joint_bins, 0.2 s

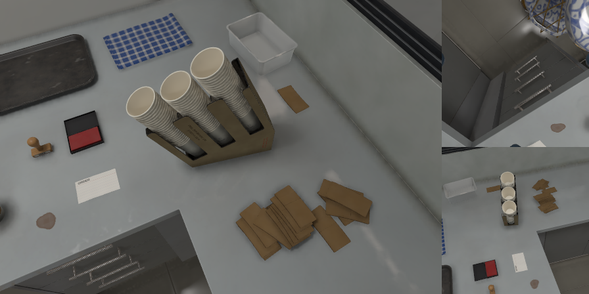R joints 19 -6 -16 90 -2 96 -125, 319 -191 268, 0 0 -100, 0 100 0, 142, tips 0 -82 147, 71 41 147, -71 41 147. Torso joints 461. Base. Camera 714 -440 831, 35 38 -86, 71 -71 -3

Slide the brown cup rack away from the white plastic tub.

128 128 128 128 128 128 128 255 128 128 128 128 128 128 128 128 128 128 136 89 124
